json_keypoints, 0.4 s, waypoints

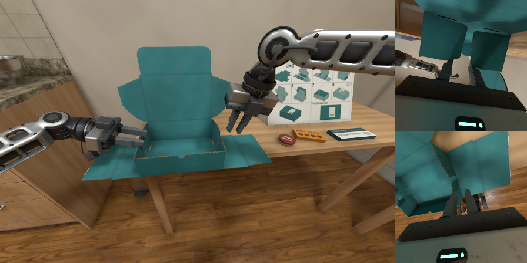R 429 -158 900, 14 17 -97, -11 -98 -19, 20. L 462 123 865, 0 -96 -29, 100 0 1, 37. Base. Head -7 36. Camera 126 -11 1120, 80 -10 -59, -12 -99 0
{"right": {"points": [412.1, -178.3, 1016.8, 431.5, -138.4, 903.5, 427.1, -177.1, 896.1]}, "left": {"points": [462.2, 237.9, 899.7, 490.3, 123.0, 864.8, 433.7, 123.3, 864.3]}, "base": [0.0, 0.0, 0.000], "head": [-0.122, 0.632]}

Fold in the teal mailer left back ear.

{"right": {"points": [371.3, -318.9, 969.1, 412.9, -251.1, 878.7, 407.1, -266.4, 866.8]}, "left": {"points": [461.7, 236.7, 892.4, 490.0, 122.3, 855.5, 431.8, 122.8, 855.2]}, "base": [-0.1, 0.0, 0.000], "head": [-0.119, 0.631]}
